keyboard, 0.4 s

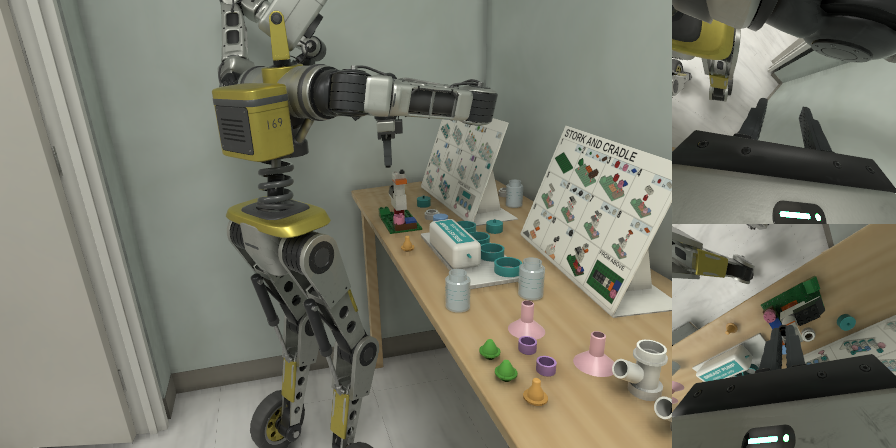R 118 352 1389, 0 100 0, 12 0 99, 7. L -195 200 1500, -62 78 -6, -57 -39 72, 46. Base. Camera 552, -3 36 93, 100 9 0

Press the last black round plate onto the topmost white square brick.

R> d15 f11 s6 q10 x7
